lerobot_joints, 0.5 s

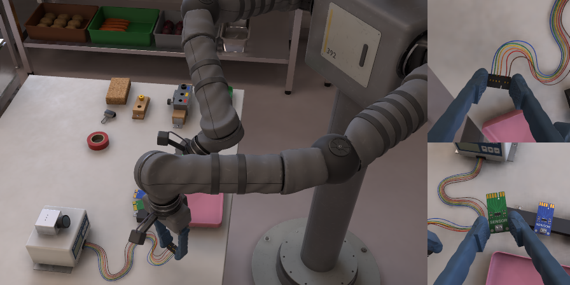R joints 97 2 -113 80 -146 89 77, 676 25 91, 62 -17 -76, -26 -96 0, 26. L joints 82 12 -76 42 -141 116 7, 696 150 67, -5 -2 -100, 29 -96 0, 31. Camera 932 726 973, -37 -62 -69, -86 51 0
{"right_j1.pos": 97.4, "right_j2.pos": 1.9, "right_j3.pos": -112.7, "right_j4.pos": 79.8, "right_j5.pos": -146.2, "right_j6.pos": 88.6, "right_j7.pos": 77.0, "right_grip.pos": 21, "left_j1.pos": 81.8, "left_j2.pos": 11.9, "left_j3.pos": -75.9, "left_j4.pos": 41.7, "left_j5.pos": -140.8, "left_j6.pos": 115.8, "left_j7.pos": 7.1, "left_grip.pos": 25}

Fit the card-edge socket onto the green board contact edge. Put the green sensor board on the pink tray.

{"right_j1.pos": 97.0, "right_j2.pos": 10.2, "right_j3.pos": -110.3, "right_j4.pos": 90.1, "right_j5.pos": -145.9, "right_j6.pos": 73.8, "right_j7.pos": 66.4, "right_grip.pos": 1, "left_j1.pos": 82.1, "left_j2.pos": 14.2, "left_j3.pos": -74.2, "left_j4.pos": 45.1, "left_j5.pos": -142.1, "left_j6.pos": 117.7, "left_j7.pos": 20.2, "left_grip.pos": 1}
